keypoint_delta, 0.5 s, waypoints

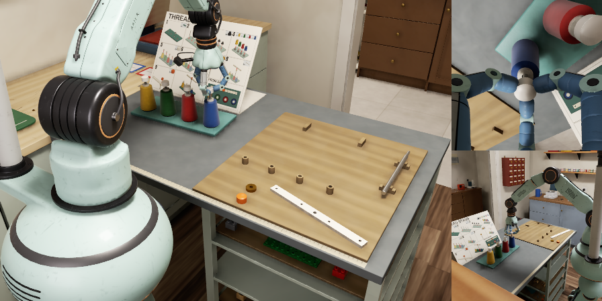R -61 577 1270, 2 100 2, 28 -3 96, 18, tips 0 -19 131, 15 8 131, -14 8 131. Base. Camera 707, -1 53 85, 100 2 0

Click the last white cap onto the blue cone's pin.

R500504501505499516495500481t500514492i483490487m516490489
